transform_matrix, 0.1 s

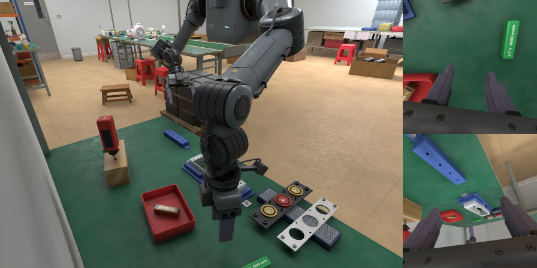R 304 54 162, 11 64 -76, -98 18 0, 94. L 478 641 87, 0 0 -100, 28 96 0, 50. Base. Camera 685 951 515, -41 -78 -47, -88 47 -2
right matrix: -0.137 -0.984 0.111 0.304 -0.746 0.176 0.642 0.054 -0.652 0.005 -0.759 0.162; gripper: 0.094
left matrix: -0.961 0.276 -0.002 0.478 0.276 0.961 -0.003 0.641 0.001 -0.003 -1.000 0.087; gripper: 0.050
base: 0.000 0.000 0.000

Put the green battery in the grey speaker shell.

right matrix: -0.137 -0.984 0.111 0.304 -0.746 0.176 0.642 0.054 -0.651 0.005 -0.759 0.162
left matrix: -0.989 0.148 -0.010 0.456 0.148 0.989 -0.002 0.687 0.010 -0.004 -1.000 0.087
